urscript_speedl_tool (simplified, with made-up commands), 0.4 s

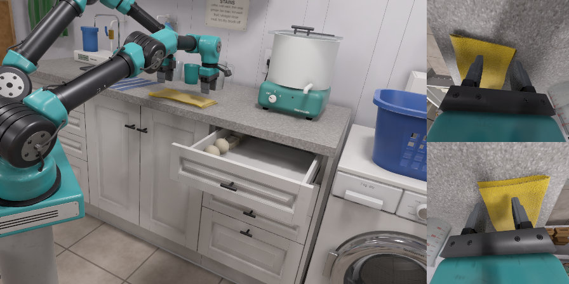R 13 345 1414, 4 100 9, -47 10 -88, 50. L -197 346 1528, 0 100 0, 45 0 89, 53. Camera 1325, 4 39 92, 99 -10 0

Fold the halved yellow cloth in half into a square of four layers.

right: speedl(in_tool([0.006, 0.008, -0.023, -0.02, 0.04, 0.61]), a=5)
right: rq_move(120)
left: speedl(in_tool([0.100, 0.033, -0.126, 0.00, -0.19, 0.00]), a=5)
left: rq_move(67)
